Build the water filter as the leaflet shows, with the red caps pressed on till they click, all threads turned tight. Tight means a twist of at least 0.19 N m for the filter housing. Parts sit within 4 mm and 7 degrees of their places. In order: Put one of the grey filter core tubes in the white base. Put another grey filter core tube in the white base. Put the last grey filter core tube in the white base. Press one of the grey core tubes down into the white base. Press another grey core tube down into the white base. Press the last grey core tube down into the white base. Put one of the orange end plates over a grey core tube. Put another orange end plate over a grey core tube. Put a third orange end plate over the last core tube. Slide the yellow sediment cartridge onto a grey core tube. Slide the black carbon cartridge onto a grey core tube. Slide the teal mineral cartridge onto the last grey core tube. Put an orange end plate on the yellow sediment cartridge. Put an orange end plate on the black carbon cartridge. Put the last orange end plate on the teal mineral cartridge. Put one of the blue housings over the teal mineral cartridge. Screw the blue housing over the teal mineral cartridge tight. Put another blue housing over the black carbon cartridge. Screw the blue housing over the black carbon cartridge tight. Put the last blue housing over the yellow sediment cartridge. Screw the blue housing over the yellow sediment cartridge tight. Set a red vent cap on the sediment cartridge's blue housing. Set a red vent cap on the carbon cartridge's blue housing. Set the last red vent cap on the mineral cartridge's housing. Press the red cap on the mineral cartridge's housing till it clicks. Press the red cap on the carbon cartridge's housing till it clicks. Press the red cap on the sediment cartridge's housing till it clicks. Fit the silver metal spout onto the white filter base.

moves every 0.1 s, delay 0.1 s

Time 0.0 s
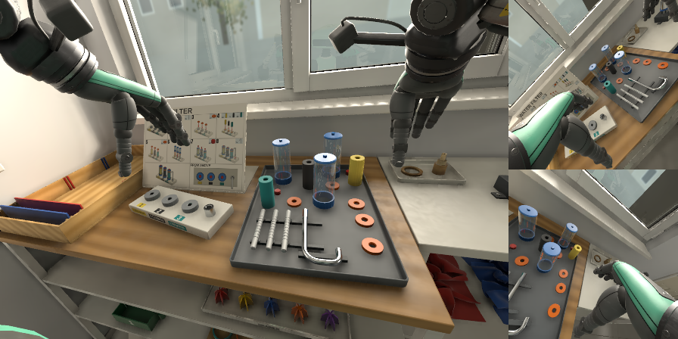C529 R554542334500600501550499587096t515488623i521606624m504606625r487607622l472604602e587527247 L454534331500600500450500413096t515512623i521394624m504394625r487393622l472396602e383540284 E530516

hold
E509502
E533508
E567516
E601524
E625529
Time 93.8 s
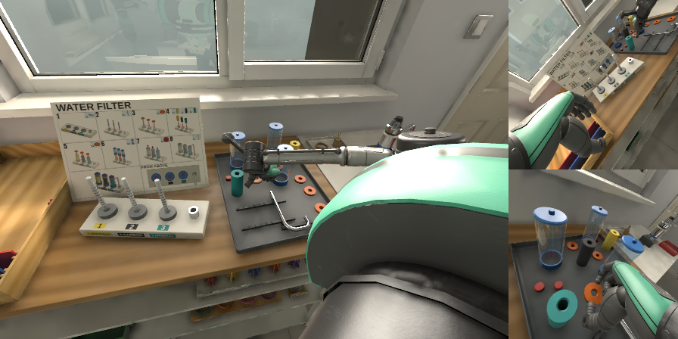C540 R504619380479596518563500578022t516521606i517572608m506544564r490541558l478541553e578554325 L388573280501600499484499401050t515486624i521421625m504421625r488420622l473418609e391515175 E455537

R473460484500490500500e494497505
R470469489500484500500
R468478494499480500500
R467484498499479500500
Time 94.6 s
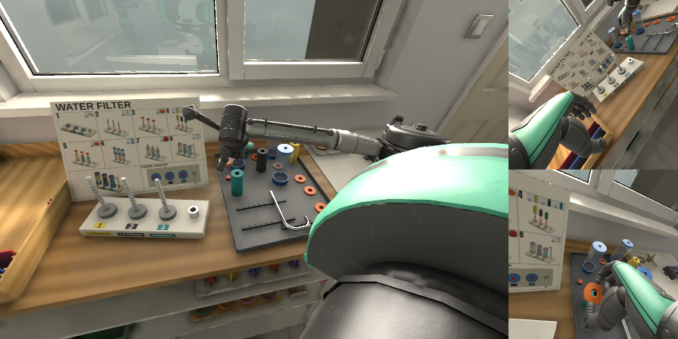C540 R480598372474596507525500597023t516521606i517572608m506545564r490542558l478541552e571556329 L388573280501600499484499401050t515486624i521421625m504421625r488420622l473418609e391515175 E455537

R463498505501480501500
R462498503501480501500
R462498501500480501500
R462497500500480501500
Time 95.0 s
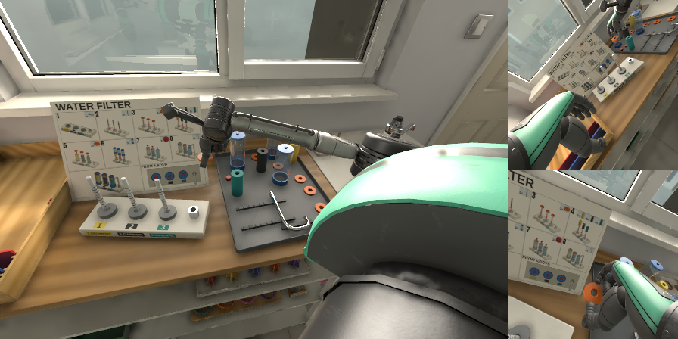C540 R464597374473596499496500600023t516521606i517572608m506545564r490542558l478541552e562562331 L388573280500600499484499401050t515486624i521421625m504421625r488420622l473418609e391515175 E455537

R462496498500480501500
R463496496500480500500
R463495495500480500500
R463495493501480501500e473500504
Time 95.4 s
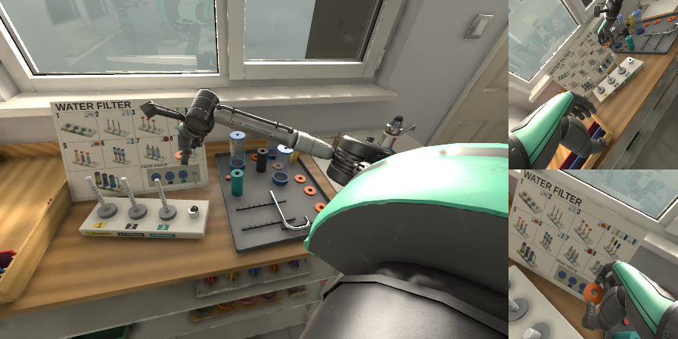C540 R449595373475596491468500595023t516521606i517572608m506545564r490542558l478541552e551565333 L388573280500600499484499401050t515486624i521421625m504421625r488420622l473418609e391515175 E455537

R463494492501480501500
R464493491500480501500
R464494489500479500500t501504499
R464493487500479500500
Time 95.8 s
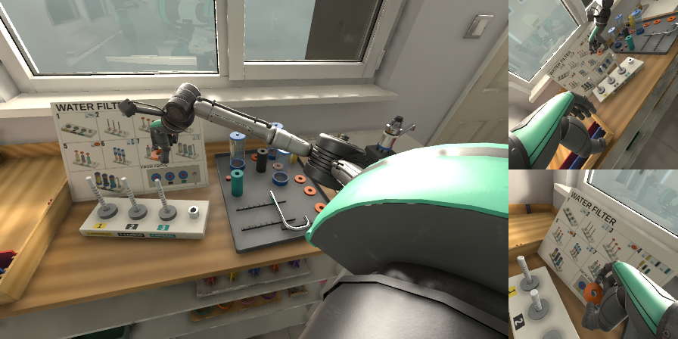C540 R434593370478596485442500582023t516521606i517572608m506545564r490542557l478541552e539566334 L388573280500600499484499401050t515486624i521421625m504421625r488420622l473418609e391515175 E455537

R464493486500480501500
R465493485500480501500
R466494485501480501500
R466494483501480500500
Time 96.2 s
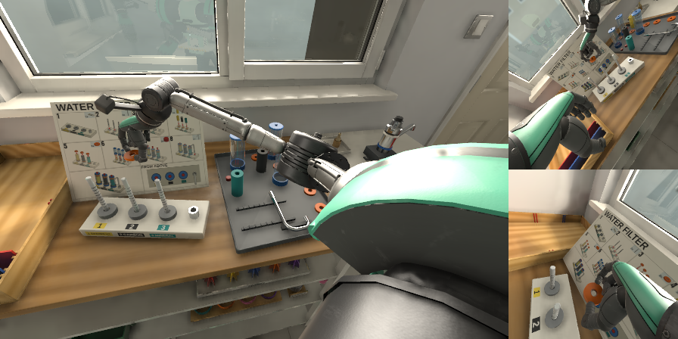C540 R419591364483596479421500561023t517521606i517572608m506545564r490542557l478541552e525564333 L388573280501600499484499401050t515486624i521421625m504421625r488420622l473418609e391515175 E455537

R466496482500480500500
R467497480500480500500
R471501478500481501500
R477505475501481501500
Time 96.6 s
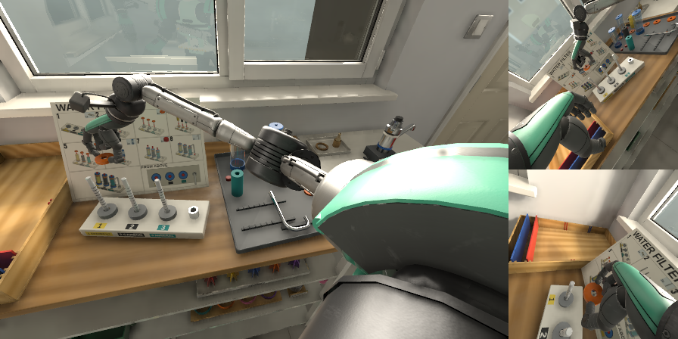C540 R405589356491596475407500536023t517521606i517572608m506545564r490542557l478541552e510561330 L388573280500600499484499401050t515486624i521421625m504421625r488420622l473418609e391515175 E455537

R486510478501484501500
R494513485500490500500
R500511493500496500500
R501506497
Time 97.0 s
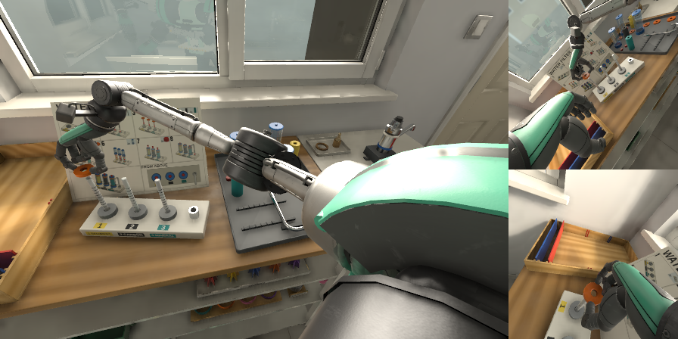C540 R399593348496597474401499515023t517521606i517572608m506545564r490542557l478541552e501561326 L388573280501600499484499401050t515486624i521421625m504421625r488420622l473418609e391515175 E455537

hold
hold
hold
R500505502
R501512504499500500500
